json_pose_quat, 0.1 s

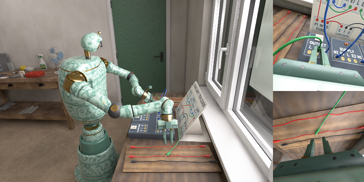R 636 -330 89, 7 -39 -92, 98 17 0, 25. L 560 140 90, 83 0 -56, 0 -100 0, 11. Base. Camera 623 -1115 717, -17 91 -37, 98 16 -7
{"right": {"position": [0.636, -0.330, 0.089], "rotation": [0.155, 0.629, 0.750, -0.131], "gripper": 0.025}, "left": {"position": [0.560, 0.140, 0.090], "rotation": [0.000, 0.884, 0.003, 0.467], "gripper": 0.011}, "base": [0.000, 0.000, 0.000]}

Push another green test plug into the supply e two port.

{"right": {"position": [0.637, -0.332, 0.087], "rotation": [0.158, 0.627, 0.752, -0.130]}, "left": {"position": [0.559, 0.140, 0.090], "gripper": 0.000}}
